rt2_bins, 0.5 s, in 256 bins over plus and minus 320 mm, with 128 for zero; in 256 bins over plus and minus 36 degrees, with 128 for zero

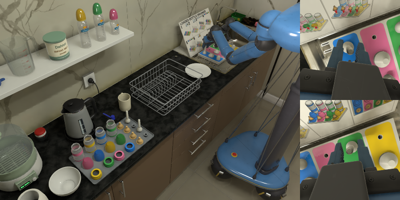R 782 -103 81, 47 7 -88, 14 -99 0, 31. L 734 50 82, 47 -10 -88, -21 -98 0, 28. Base. Camera -705 1345 1152, 66 -35 -66, -48 -88 -1

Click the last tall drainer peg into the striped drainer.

0 126 128 131 128 128 128 158 124 129 135 127 127 124 158 128 128 128
